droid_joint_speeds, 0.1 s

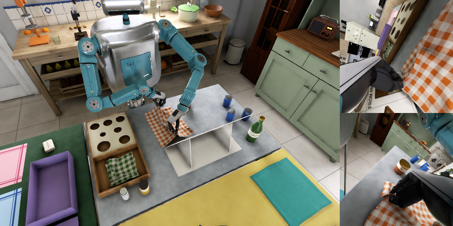R joints 36 18 -65 116 40 -73 3, 298 56 76, -8 1 -100, 28 96 -1, 0, tips 15 35 124, 23 48 125, 4 48 126. L joints 64 24 -78 78 78 -42 -54, 539 22 73, 35 -4 -93, 5 100 -3, 0, tips 15 -38 125, 21 -51 126, 4 -47 126. Torso joints 349. Base. Camera 1074 -368 928, -57 38 -73, 53 85 2

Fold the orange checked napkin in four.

[0.31, -0.42, 0.16, -0.12, 0.35, -0.41, 0.24, 1.00, 0.000, 0.000, 0.000, 0.000, 0.000, 0.000, 0.000, 0.000, 0.000, 0.18, 0.38, 0.16, 0.44, 0.12, -0.23, 0.06, 1.00, 0.000, 0.000, 0.000, 0.000, 0.000, 0.000, 0.000, 0.000, 0.000, 0.000, 0.000, 0.000, 0.00]
